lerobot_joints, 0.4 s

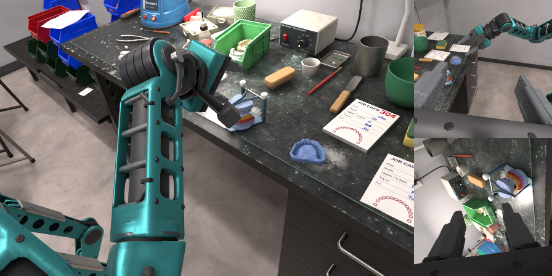R joints 11 53 -14 133 33 -66 -42, 474 -244 193, 80 18 -58, -60 12 -79, 51. L joints 25 28 10 136 -77 88 -25, 328 116 365, 16 -96 -25, -98 -13 -14, 94. Torso joints 179. Camera 135 -576 501, 47 57 -68, 70 -70 -10
{"right_j1.pos": 10.7, "right_j2.pos": 52.9, "right_j3.pos": -14.4, "right_j4.pos": 133.2, "right_j5.pos": 32.5, "right_j6.pos": -66.1, "right_j7.pos": -42.5, "right_grip.pos": 54, "left_j1.pos": 24.7, "left_j2.pos": 27.9, "left_j3.pos": 10.5, "left_j4.pos": 135.7, "left_j5.pos": -76.6, "left_j6.pos": 87.9, "left_j7.pos": -25.3, "left_grip.pos": 100, "t1.pos": 178.5}

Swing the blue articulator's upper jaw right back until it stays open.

{"right_j1.pos": 34.8, "right_j2.pos": 48.6, "right_j3.pos": -41.7, "right_j4.pos": 125.2, "right_j5.pos": 23.3, "right_j6.pos": -77.9, "right_j7.pos": -78.0, "right_grip.pos": 46, "left_j1.pos": 24.8, "left_j2.pos": 27.9, "left_j3.pos": 10.5, "left_j4.pos": 135.6, "left_j5.pos": -76.4, "left_j6.pos": 87.9, "left_j7.pos": -25.2, "left_grip.pos": 100, "t1.pos": 177.7}
